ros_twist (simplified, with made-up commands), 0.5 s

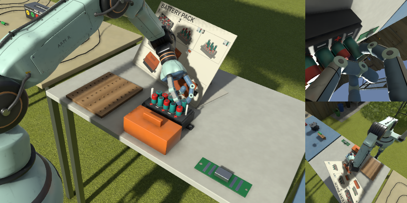R 499 -175 80, -40 -71 -57, -11 -58 80, 24, tips 0 28 102, 14 6 145, -16 2 145. Base. Camera -210 -535 662, 66 45 -60, 60 -80 6

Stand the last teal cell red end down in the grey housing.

twist: {linear: {x: 0.000, y: 0.000, z: 0.000}, angular: {x: 0.00, y: 0.00, z: 0.00}}
gripper: {position: 0.040}
thumb: {thumb_x: 0.000, thumb_y: 0.000, thumb_z: 0.000}
index: {index_x: 0.053, index_y: 0.017, index_z: 0.015}
middle: {middle_x: -0.052, middle_y: 0.014, middle_z: 0.012}
cmd_vel: {linear: {x: 0.000, y: 0.000}, angular: {z: 0.000}}
